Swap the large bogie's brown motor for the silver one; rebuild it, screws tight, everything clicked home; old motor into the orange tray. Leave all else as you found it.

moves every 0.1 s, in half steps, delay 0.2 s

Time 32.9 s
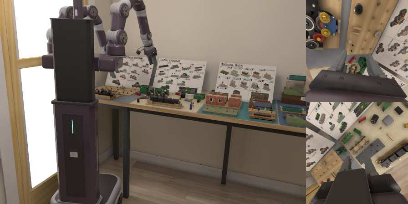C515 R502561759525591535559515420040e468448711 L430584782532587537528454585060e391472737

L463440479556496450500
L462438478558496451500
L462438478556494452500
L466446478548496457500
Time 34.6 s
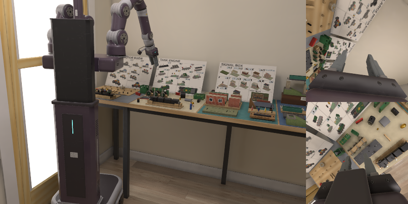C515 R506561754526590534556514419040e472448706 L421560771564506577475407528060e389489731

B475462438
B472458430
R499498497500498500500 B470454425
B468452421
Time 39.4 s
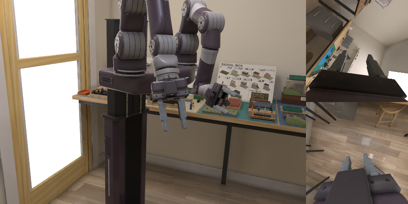C515 R511561424515591460401514495040e490448480 L571560488530506405537407506060e556488536

B525485425
B524486428
B522486433
B521487437
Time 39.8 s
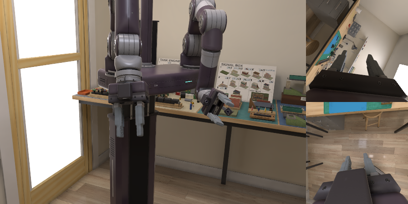C515 R482561412506591458403514518040e474448471 L555560460508506400537407497060e551488511

B520488440
B519489444
B517490449
B516491454
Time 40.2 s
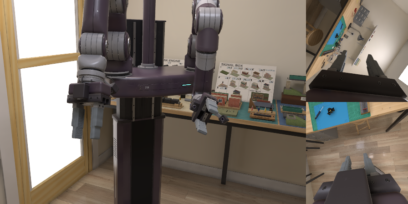C515 R457561407498591458408514536040e460448466 L537560440489506401536407490060e543488491

B514492459
B512493465
B510495470
B508496475
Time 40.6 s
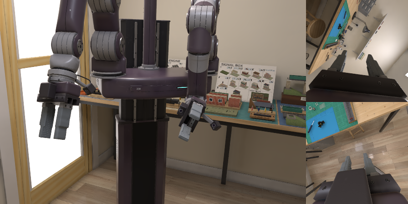C515 R438561407492591458414514549040e449448465 L522560428475506403534407485060e535488478

B507496481
B505497487
B503499492
hold
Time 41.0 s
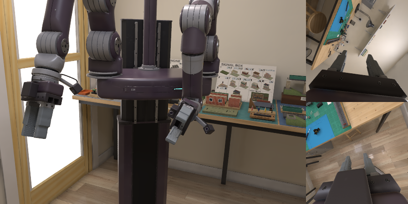C515 R428561408488591459418514555040e444448465 L513560423468506406533407483060e530488471

hold
hold
hold
hold
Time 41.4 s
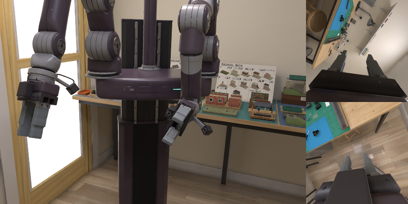C515 R426561408488591459419514556040e443448465 L512560422466506406533407482060e529488470

R500494500494486504500
R503490499486472506500
R506488496480460508500
R506488496478456509500
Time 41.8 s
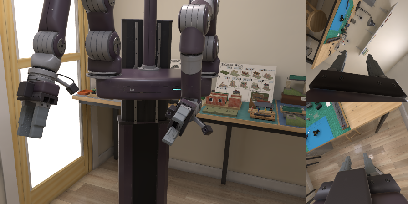C515 R425561408488590458416514553040e442448465 L512560422466506406533407482060e529488470

R507488499478454509500
R509486500478452509500
R509486500477452511500
R507486499477454511500
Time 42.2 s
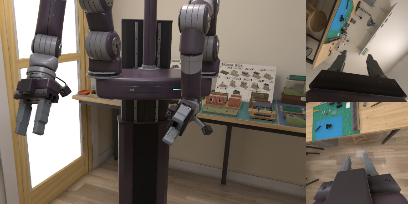C515 R426559407499582442404514523040e438447465 L512560422466506406533407482060e529488470

R507486499477454511500
R507486499478454509500
R506488501480458508500
R505488503483466507500
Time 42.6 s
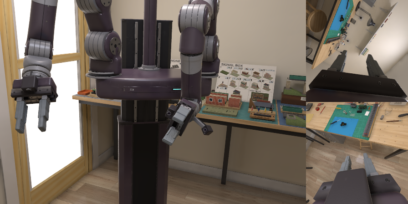C515 R428556406515572432401508486040e431449466 L512560422466506406533407482060e529488470

R504492502489480504500
R504496502
hold
hold
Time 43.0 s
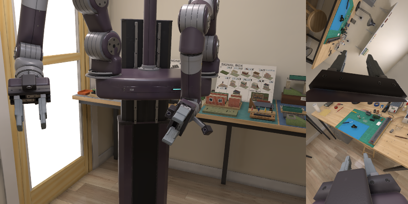C515 R429554406529564429407500462040e426452466 L512560422466506406533407482060e529488470

hold
hold
B500500502
B500500507
B499501514
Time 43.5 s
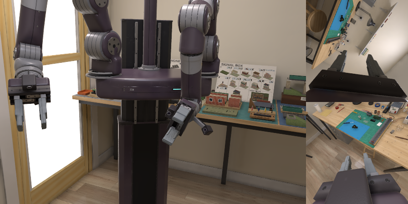C515 R429554406529564429408500462040e425452466 L512560422466506406533407482060e529488470

B499502522
B499502530
B498503538
B498503545
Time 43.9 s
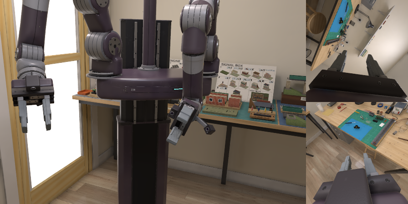C515 R434554404532564430409500458040e428452464 L516560423470506405533407484060e532489472

B498504552
B497504558
B497505563
B497505569
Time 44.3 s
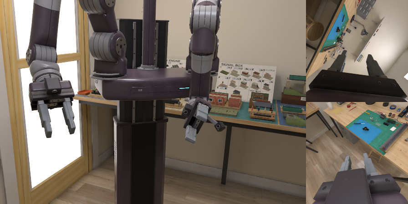C515 R451554397541564435415500447040e438452456 L530560427483506402535407488060e540488477

B497505573
B496505577
B496505581
B496506583
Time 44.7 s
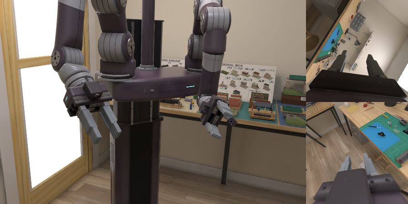C515 R479554392553564444427500431040e455452447 L551560437502506400537407495060e550488488

B496506585
B496506586
B496506586
B496506586
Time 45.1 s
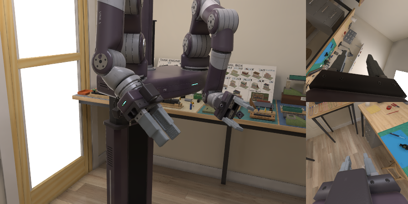C515 R514554394565564459446500416040e477452441 L573560455526506404537407504060e560488504

B496506585
B496506582
B496506580
B496505577
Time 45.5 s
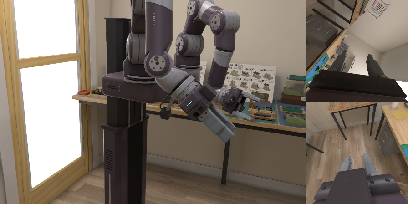C515 R549554404573564476469500405040e501452441 L591560478549506413535407513060e565488522

B496505573
B497505567
B497504562
B497504557
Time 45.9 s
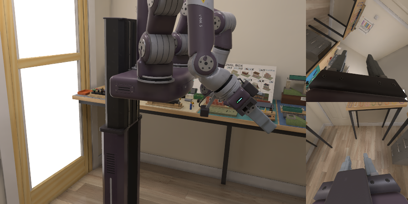C515 R577554421576564493491500400040e522452446 L601560502568506427531407521060e566488540

B498504550
B498503543
B498502537
B499502529
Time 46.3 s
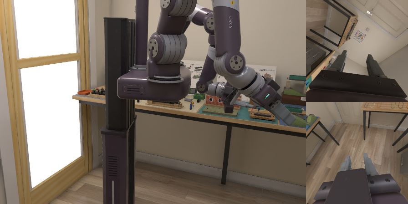C515 R595554438576564506508500400040e537452453 L605560521579506439527407526060e565488553

B499502521
B499501513
hold
hold
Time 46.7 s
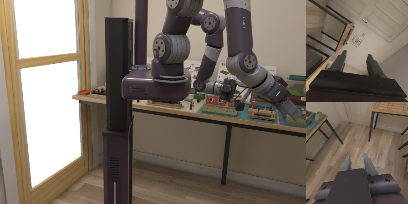C515 R603554447575564513517500401040e544452457 L606560532584506447525407528060e563488559

hold
R504492513499506502520
R515486528500514504500
R529474548500526509500
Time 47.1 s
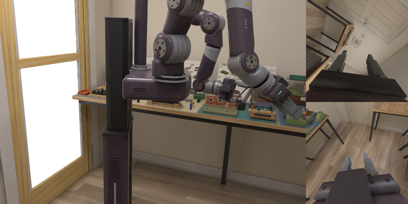C515 R604554448575564514518500402040e545452458 L606560533585506447524407528060e562488560

R537466564499536511500
R539462573500540513500
R538464571501538512500
R528470555502530510500
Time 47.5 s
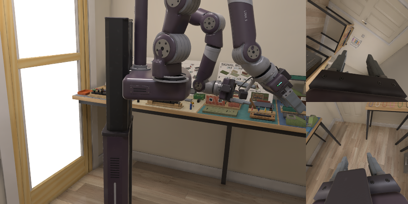C515 R610550457573569500500500400060e545446472 L606560533585506448524407528060e562489560

R517480538501520507500
R506490519501510503500
R501496507
hold
